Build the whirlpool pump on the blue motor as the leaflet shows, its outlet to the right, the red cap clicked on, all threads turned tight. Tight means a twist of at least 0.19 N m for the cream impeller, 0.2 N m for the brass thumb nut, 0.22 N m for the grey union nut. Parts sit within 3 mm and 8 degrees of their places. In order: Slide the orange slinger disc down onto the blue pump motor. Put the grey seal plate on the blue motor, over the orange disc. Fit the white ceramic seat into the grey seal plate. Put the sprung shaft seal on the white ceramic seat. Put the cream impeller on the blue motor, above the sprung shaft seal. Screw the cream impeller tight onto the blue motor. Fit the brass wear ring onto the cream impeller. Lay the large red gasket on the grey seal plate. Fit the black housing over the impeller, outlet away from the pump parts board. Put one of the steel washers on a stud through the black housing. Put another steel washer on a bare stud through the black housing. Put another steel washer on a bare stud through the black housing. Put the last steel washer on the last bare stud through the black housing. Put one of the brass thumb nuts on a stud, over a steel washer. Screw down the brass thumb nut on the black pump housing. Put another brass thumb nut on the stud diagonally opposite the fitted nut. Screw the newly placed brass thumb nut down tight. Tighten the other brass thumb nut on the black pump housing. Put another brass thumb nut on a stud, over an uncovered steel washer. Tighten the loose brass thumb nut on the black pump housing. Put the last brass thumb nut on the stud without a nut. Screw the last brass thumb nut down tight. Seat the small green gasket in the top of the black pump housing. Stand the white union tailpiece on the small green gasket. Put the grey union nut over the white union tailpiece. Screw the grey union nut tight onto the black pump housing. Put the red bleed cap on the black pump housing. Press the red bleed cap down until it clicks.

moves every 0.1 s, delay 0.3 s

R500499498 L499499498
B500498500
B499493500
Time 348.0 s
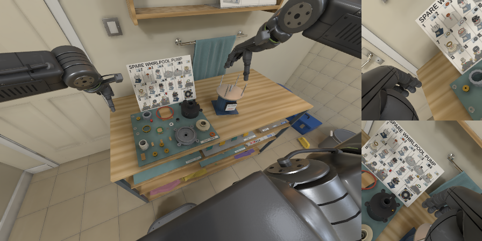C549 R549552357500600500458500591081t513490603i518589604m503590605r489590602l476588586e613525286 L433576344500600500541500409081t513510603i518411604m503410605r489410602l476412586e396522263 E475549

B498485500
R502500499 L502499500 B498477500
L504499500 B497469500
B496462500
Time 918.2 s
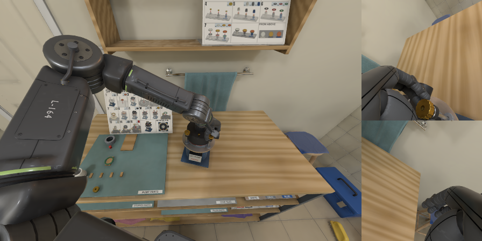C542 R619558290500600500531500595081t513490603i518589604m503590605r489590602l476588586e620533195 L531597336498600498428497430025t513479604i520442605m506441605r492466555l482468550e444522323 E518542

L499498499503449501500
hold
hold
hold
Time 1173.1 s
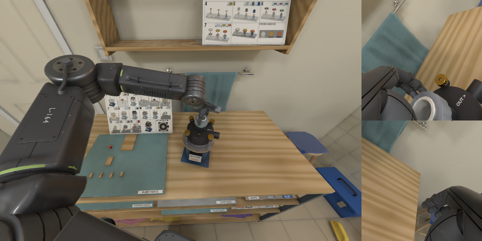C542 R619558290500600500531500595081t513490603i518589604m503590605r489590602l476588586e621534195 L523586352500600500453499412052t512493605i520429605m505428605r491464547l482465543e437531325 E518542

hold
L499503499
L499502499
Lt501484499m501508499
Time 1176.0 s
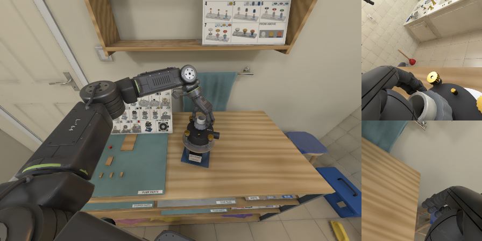C542 R619558290500600500531500595081t513490603i518589604m503590605r489590602l476588586e621534195 L522589352500600499421501561052t515493605i521429605m505428605r491464547l482465543e443548329 E518542

Lt500496500i500502500m500502500
L499499499t501500500i500499500m500499500
Lt501501500i500498500m500498500
Lt501501500i500497500m500498500
Lt500502500i500497500m500497500
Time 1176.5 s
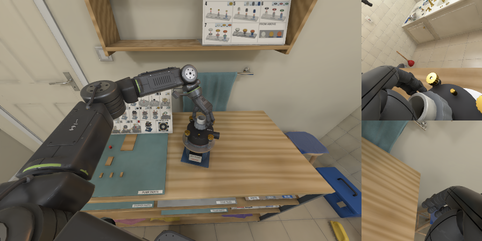C542 R619558290500600500531500595081t513490603i518589604m503590605r489590602l476588586e621534195 L522589352500600499421500562054t514495605i521429606m505428606r491464547l482465543e444548329 E518542

Lt500502500i500497500m500497500
Lt500502500
L498500499500498500500t500501500i500498500r500500501l500500501e500496500
L499500499501487500500t499500500r500500503l500501504
L499499500501472500500t499500500i499499500r500501504
L499499500501455500500r500502506
L499499500501441500500l501502503e462476489
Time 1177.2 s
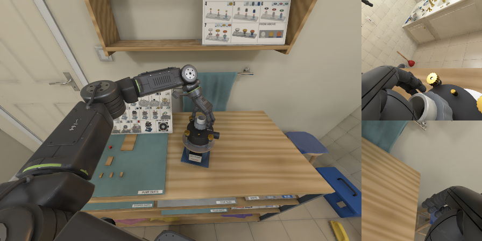C542 R619558290500600500531500595081t513490603i518589604m503590605r489590602l476588586e621534195 L522589352500600498421501561061t514498605i521424606m505424606r491464548l482465543e444548329 E518542

L499499499501433499500t499500500r500500502l501501503
L500499498501430498500r500500502e482452485
L500498498501429498500
L500498498501429498500l500500501
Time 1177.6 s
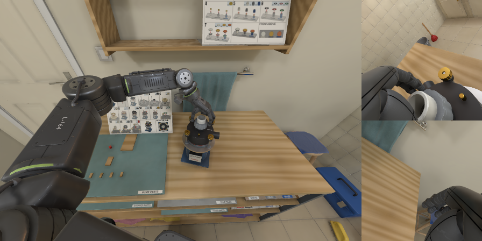C542 R619558290500600500531500595081t513490603i518589604m503590605r489590602l476588586e621534195 L523589352498600500402498519062t513498605i520423606m505424606r491466554l482467548e436544328 E518542

L500498499501428498500r500501501
L500498500502428498500
L499498501503427498500e546473496
L499498501503431499500
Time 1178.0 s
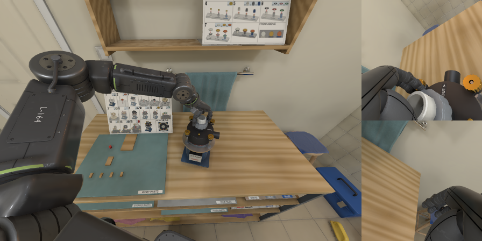C542 R619557290500600500531500595081t513490603i518589604m503590605r489590602l476588586e621534196 L523590352498600499416498447062t513498605i520423606m505424606r491466555l482468549e432529323 E518542

L499497501503448499500
L499498500503469500500
hold
hold
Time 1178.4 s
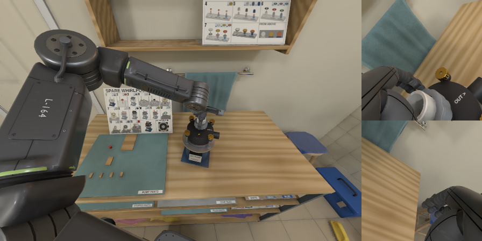C542 R619558290500600500531500595081t513490603i518589604m503590605r489590602l476588586e621534195 L523590352501600498474499403062t513498605i520423606m505423606r491466556l482468550e443520322 E518542

hold
hold
Lt500499500i500501500m500503500
Lt500496500i500504500m500505500
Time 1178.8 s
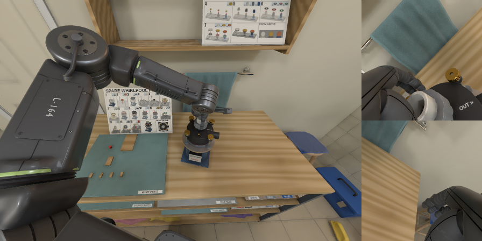C542 R619558290500600500531500595081t513490603i518589604m503590605r489590602l476588586e621534195 L523590352501600501493501400062t513498605i520423606m505423606r491466556l482468550e449518322 E518542

hold
Li500504500m500504500
Lt500496500i500499500m500500499
Lt500487499i500506500m500507499r500500499
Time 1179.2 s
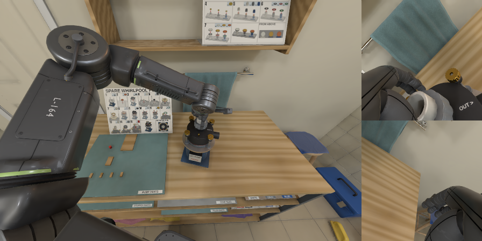C542 R619558290500600500531500595081t513490603i518589604m503590605r489590602l476588586e621534195 L523590352500600501493501400058t513496605i520425606m505426606r491466556l482468550e449518321 E518542

L499499499t502471495i499514499m500514497r500500497l501499498
Lt503460489i499521497m500521495
L499499500500502500500t503462490
L499499500500512500500t503464491m500521495r500500498l501500498
L499499500500525500500t502471494i498515499m500516497r500500498e480503500
L499499499500542500500t501479497i498511499m500512498r500500498l500500498
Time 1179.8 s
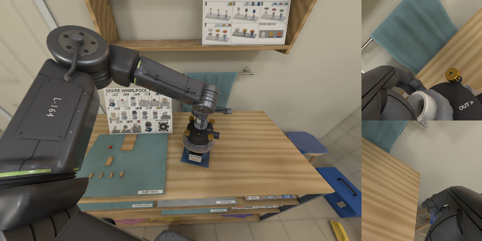C542 R619558290500600500531500595081t513490603i518589604m503590605r489590602l476588586e621534195 L523590352500600501493501400051t513492605i521428605m505428605r491466553l482467548e450518322 E518542

L498499499500556500500t501484498i499508500m501509499r500500498l500500498
L498499499499566500500t501488499i499506500m501507499r500500498e457519502
L498499499500569499500t500492500i499504500m501505500r500500498l500500498
L498499499500570498500t500495500i499503500m501505500r500499498l500499499
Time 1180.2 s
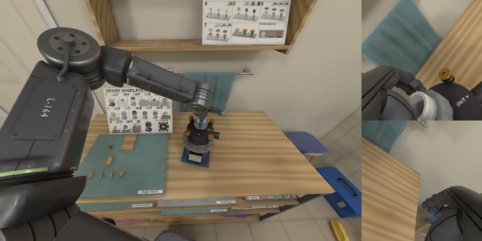C542 R619558290500600500531500595081t513490603i518589604m503590605r489590602l476588586e621534196 L523589353500600500466500406052t513493605i520428605m504428605r492466551l482467546e445519322 E518542

L499499500500570498500t500491500i499506500m501507500r500499499
L499499500500571498500t501483498i499510499m501511498r500498500
L499500500499573498500t502471495i499515499m500516497
L499500499499574498500t502465492i499518498m500518496r500499499e529544515
